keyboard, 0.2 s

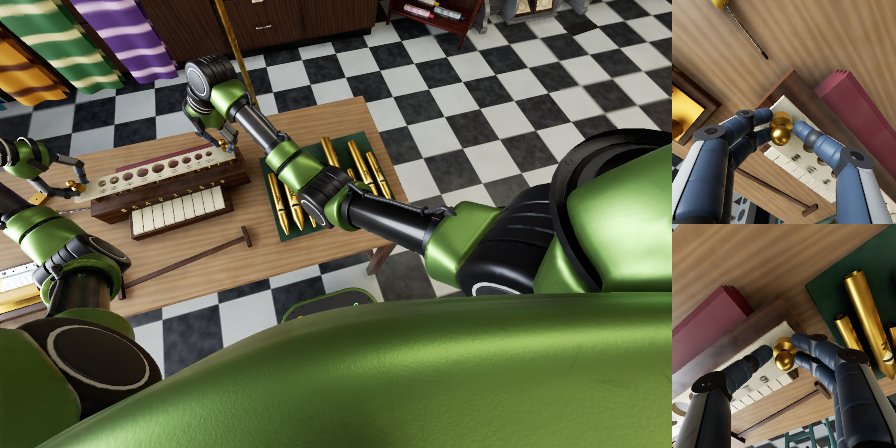R -322 603 487, 0 100 0, 98 0 -18, 20, tips 0 -21 145, 12 16 146, -12 17 147. L -696 604 352, 0 100 0, 51 0 86, 20, tips 0 18 144, 12 -20 147, -12 -17 146. Base. Head -16 68. Camera 751, 0 93 37, 100 0 0

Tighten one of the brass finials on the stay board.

R> s1 q23 z2 L> a1 q23 z2
